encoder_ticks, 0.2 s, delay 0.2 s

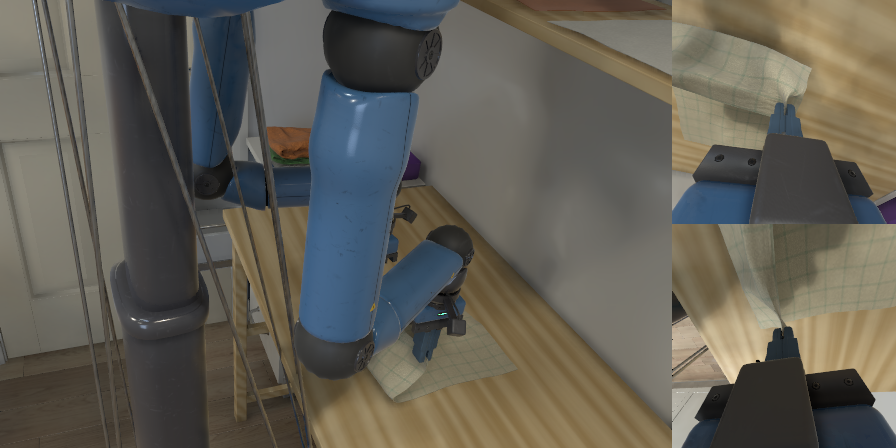R joints -30 -11 104 2 -94 -59, 315 -70 876, -5 2 -100, 100 -2 -5, 3. L joints -15 -17 109 2 -92 -161, 318 144 877, -1 -3 -100, -7 100 -3, 3. Torso joints 821. Base. Camera -234 -774 1665, 38 76 -52, 91 -41 7
1706,1918,3230,2074,975,1378,3,1878,1857,3283,2071,1003,214,3,821,0,0,2048

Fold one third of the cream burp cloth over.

1736,1988,3104,2082,1007,1341,6,1906,1926,3167,2076,1020,184,6,821,0,0,2048
